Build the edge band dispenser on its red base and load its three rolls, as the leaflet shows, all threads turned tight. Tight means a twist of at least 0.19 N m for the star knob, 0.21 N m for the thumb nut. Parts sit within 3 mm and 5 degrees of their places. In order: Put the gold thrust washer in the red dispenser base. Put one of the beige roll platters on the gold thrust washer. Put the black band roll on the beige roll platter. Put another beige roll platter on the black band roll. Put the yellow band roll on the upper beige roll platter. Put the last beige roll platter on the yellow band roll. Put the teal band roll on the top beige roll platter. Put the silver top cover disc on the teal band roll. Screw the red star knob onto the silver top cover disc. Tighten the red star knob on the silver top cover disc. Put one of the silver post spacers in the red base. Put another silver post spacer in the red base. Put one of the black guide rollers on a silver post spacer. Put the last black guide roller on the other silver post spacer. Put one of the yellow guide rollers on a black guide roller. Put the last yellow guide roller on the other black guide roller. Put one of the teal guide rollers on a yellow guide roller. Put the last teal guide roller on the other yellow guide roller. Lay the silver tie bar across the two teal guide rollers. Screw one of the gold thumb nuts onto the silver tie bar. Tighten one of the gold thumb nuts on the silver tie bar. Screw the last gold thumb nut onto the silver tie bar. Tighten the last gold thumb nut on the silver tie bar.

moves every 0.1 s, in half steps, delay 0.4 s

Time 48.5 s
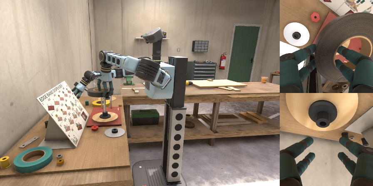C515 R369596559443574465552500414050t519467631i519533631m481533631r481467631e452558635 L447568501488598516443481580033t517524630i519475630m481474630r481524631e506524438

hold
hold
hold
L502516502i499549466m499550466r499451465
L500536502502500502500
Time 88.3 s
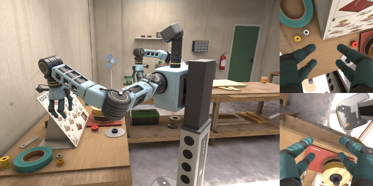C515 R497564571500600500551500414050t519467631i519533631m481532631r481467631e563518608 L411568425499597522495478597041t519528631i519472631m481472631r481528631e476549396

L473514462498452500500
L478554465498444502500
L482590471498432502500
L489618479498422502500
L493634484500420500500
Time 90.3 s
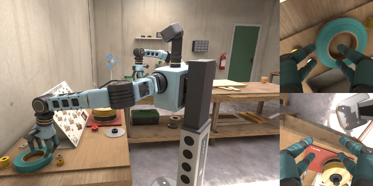C515 R497564571500600500551500414050t519467631i519533631m481532631r481467631e564518608 L397608406480598505405479523041t519528631i519472631m481472631r481528631e484541393

L504526500
hold
hold
hold
hold
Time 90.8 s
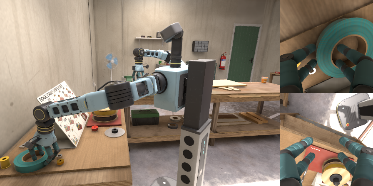C515 R497564571500600500551500414050t519467631i519533631m481532631r481467631e564518608 L397617406480598505405479523041t519528631i519472631m481472631r481528631e482542393

Lt500494500i500506500m500506500r500494500
Lt500495500i500504500m500504500r500496500
Lt500489497i500516496m500516496r500484496
Lt500477491i500534485m500534484r500466484
Lt500469484i500545472m500545472r500455472
Lm500544472r500456472
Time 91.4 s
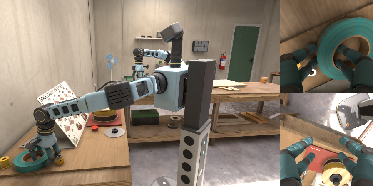C515 R497564571500600500551500414050t519467631i519533631m481532631r481467631e564518608 L397618406480598505405479523034t519525631i519475631m481475631r481525631e482542393

Li500543471m500543471r500456471
Lt501470484i500544470m500544470r500456470
Lm500545469r500455469
Lt501469483i500545468m500545468r500455468
L502494500i500546467m500546467r500454467
L502476500t500468482m500546466r500453466
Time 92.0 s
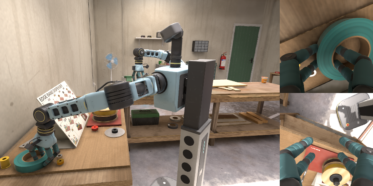C515 R497564571500600500551500414050t519467631i519533631m481532631r481467631e564518608 L397618406481598505405480523026t518521630i519479630m481479630r481521630e481542394

L502450500i500547466m500547466
L504414500
L506382500e516492493
L510362495e516496493
L511352491
L519352485
L527356478
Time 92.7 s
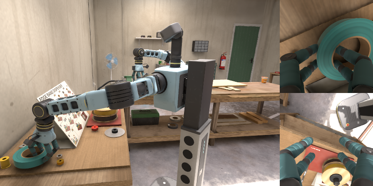C515 R497564571500600500551500414050t519467631i519533631m481532631r481467631e564518608 L397609406481598505405480523026t518521629i519479630m481479630r481521630e484541392

L542366471500506502500
L556380466500514502500e522492493
L570404467500522500500e537500488
L579428475502530500500e547496487
L580446495502536500500e557486486
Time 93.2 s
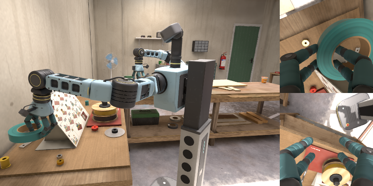C515 R497564571500600500551500414050t519467631i519533631m481532631r481467631e564518608 L401578402480598505405480523026t518521629i519479630m481479630r481521630e487539391

L579456519500540500500e561474490
L574460557500548502500e560462494
L568464590500556500500e546462499
L560470616502562500500e526468502
L553480631502562500500e510472505
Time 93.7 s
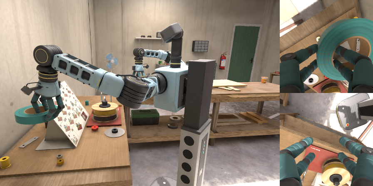C515 R497564571500600500551500414050t519467631i519533631m481532631r481467631e564518608 L416560398482598509411480542026t518521629i519479630m481479630r481521630e498536388

L545490639504554500500
L541498642504544500500
L537502644504528500500
L535508644
L536512646
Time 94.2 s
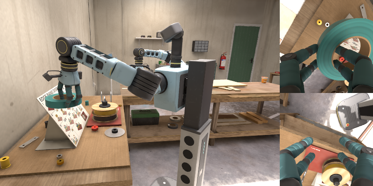C515 R497564571500600500551500414050t519467631i519533631m481532631r481467631e563518608 L429554419486598514437480575026t518521629i519479630m481479630r481521630e503529389

L534514646
L532518646
L529520644t502469483i499547465m499547465r499454465e371548550
L529524644e343592580
L527524645e329626621
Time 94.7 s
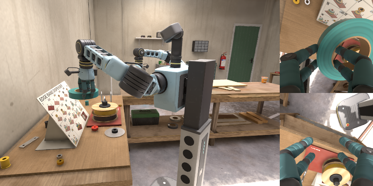C515 R497564571500600500551500414050t519467631i519533631m481532631r481467631e563518608 L436556451489598516449481584026t518521629i519479630m481479630r481521630e491529392

L527526645e355608642
L527526645e393566637
L529526634e428518619
L526528619e452494591
L520530585e472494562
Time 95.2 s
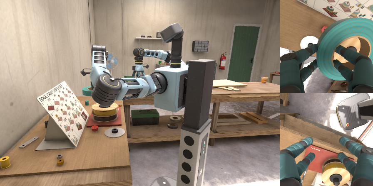C515 R497564571500600500551500414050t519467631i519533631m481532631r481467631e563518608 L442562482490598516449481584026t519521629i519479630m481479630r481521630e458548412

L511528551e486502535
L508518524e495506514
Le500500500
L504500500
hold
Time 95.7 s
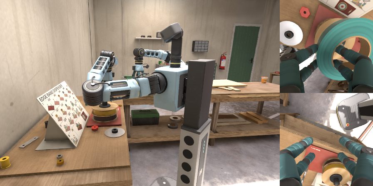C515 R497564571500600500551500414050t519467631i519533631m481532631r481467631e564518608 L446569508489598516449480584026t519521629i519479630m481479630r481521630e447550432

hold
L502514500500500500500
L502532500
L502546498
L502552498
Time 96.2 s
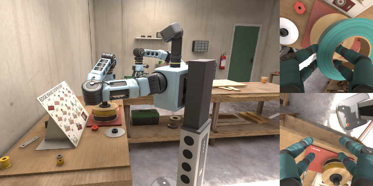C515 R497564571500600500551500414050t519467631i519533631m481532631r481467631e564518608 L447571510489598517449480584026t519521629i519479630m481479630r481521630e447550432

L504564498
L504572498
L504566500
L504552500
L502530500
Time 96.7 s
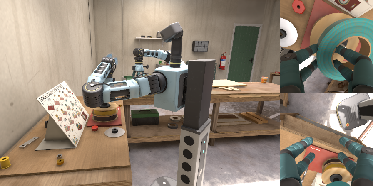C515 R497564571500600500551500414050t519467631i519533631m481532631r481467631e564518608 L446580510490598517449480584026t519521629i519479630m481479630r481521630e449553429

hold
hold
hold
L504498500500500500500t500476490i499539477m499539477r499461477
Lt500491497i500515495m500515495r500485495
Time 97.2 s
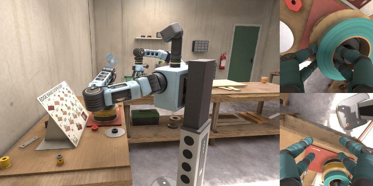C515 R497564571500600500551500414050t519467631i519533631m481532631r481467631e564518608 L446592510490598517449480584026t519521629i519479630m481479630r481521630e450556426

Lt500501500i500499500m500499500r500501500
Lt500503500i500497500m500497500r500503500
Lt500504500i500496500m500496500r500504500
Lt501509500i500491500m500491500r500509500
Lt501510501i500491500m500491500r500510500
Lt500506501i500494500m500494500r500506500
Li500498501
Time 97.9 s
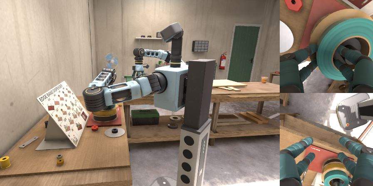C515 R497564571500600500551500414050t519467631i519533631m481532631r481467631e564518608 L447592510490598517449481584033t518524630i519475630m481475630r481524631e450556427

Lm500499501
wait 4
L502496500
L502478500
L502462498
L504456494
L505462484500500498500
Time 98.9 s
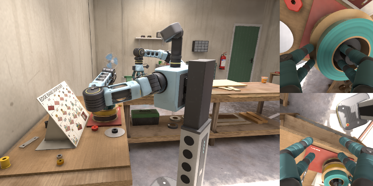C515 R497564571500600500551500414050t519467631i519533631m481532631r481467631e563518608 L447592510490598517449480584049t518533631i519468631m481467631r481532631e450556426

L507470455502500494500
L511476425503500484500
L515482397508502469500
L518488381511502457500
L525500384515504451500
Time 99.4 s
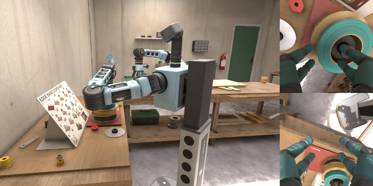C515 R497564571500600500551500414050t519467631i519533631m481532631r481467631e564518608 L447585508491598517449481584049t518533631i519468631m481467631r481532631e451553424

L529516398515504449500e599444417
L537542421517504447500
L544568443517504447500
L548590463517506449500
L545600477515506455500
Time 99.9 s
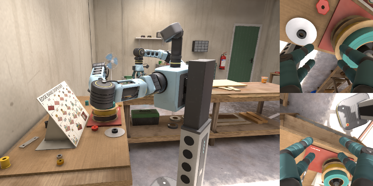C515 R497564571500600500551500414050t519467631i519533631m481532631r481467631e563518608 L451583486517596524447488584049t518533631i519468631m481467631r481532631e471540400

L533592488510504467500
L520576495507502480500
L510546497
L506520500
hold
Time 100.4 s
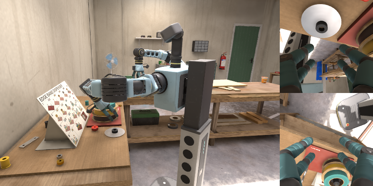C515 R497564571500600500551500414050t519467631i519533631m481532631r481467631e563518608 L461600476552578534448498585049t518533631i519468631m481467631r481532631e475538397

hold
hold
L512514507
L521528513
L521538513
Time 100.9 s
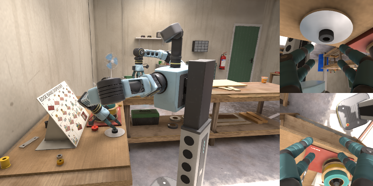C515 R497564571500600500551500414050t519467631i519533631m481532631r481467631e563518608 L462608475557574535448500585049t518533631i519468631m481467631r481532631e474540398

L514538507
L508526503
hold
L502502500
hold
